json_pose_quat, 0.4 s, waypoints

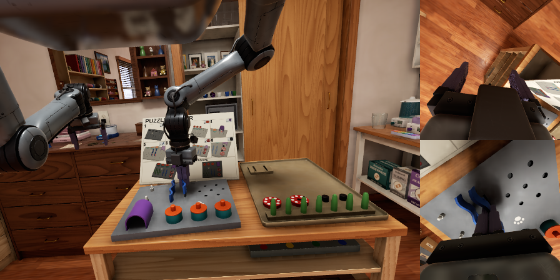R 365 -45 62, 0 0 -100, -36 -93 0, 5. L 542 326 193, 28 8 -96, 30 -95 0, 94. Base. Camera -300 -103 361, 97 -6 -23, -8 -99 -8
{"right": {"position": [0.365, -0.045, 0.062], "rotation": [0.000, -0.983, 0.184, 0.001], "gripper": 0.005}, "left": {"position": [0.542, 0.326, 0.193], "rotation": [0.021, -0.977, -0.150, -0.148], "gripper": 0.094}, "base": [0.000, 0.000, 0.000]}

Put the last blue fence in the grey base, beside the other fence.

{"right": {"position": [0.365, -0.045, 0.049], "rotation": [0.001, -0.983, 0.184, 0.000], "gripper": 0.000}}
